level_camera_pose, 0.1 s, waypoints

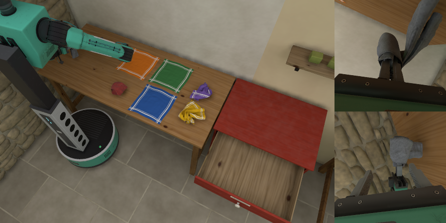R -722 1343 1484, -72 42 55, 25 90 -35, 80. L -847 1428 1528, 58 31 75, -81 26 53, 4. Base. Camera 2385, -3 85 52, 100 4 0
R320836621428542555525590465080 L288857632558531575419526553004 B500500500

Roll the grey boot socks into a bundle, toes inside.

L288857632558531575419526553000 B500501500
